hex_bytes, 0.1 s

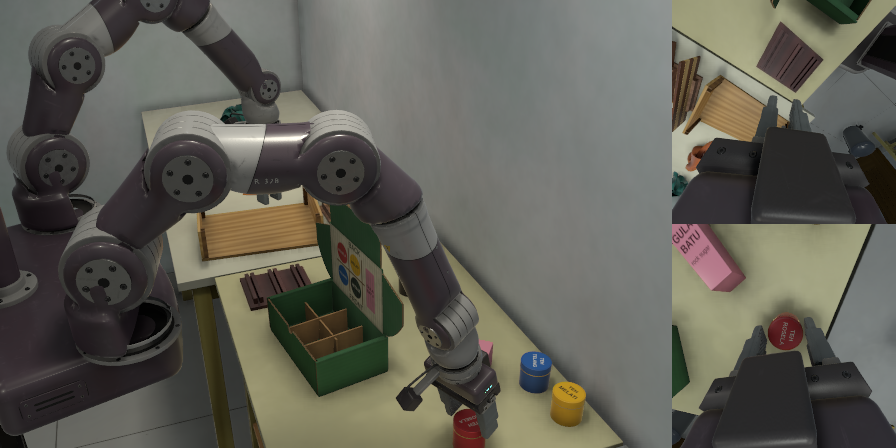R 169 764 804, 22 95 21, 67 1 -74, 56. L -161 610 1277, 0 100 -1, -74 -1 -67, 21. Base. Camera 821, -2 47 88, 100 4 0

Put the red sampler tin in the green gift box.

800800800800800800857800800800800800800C81800800800
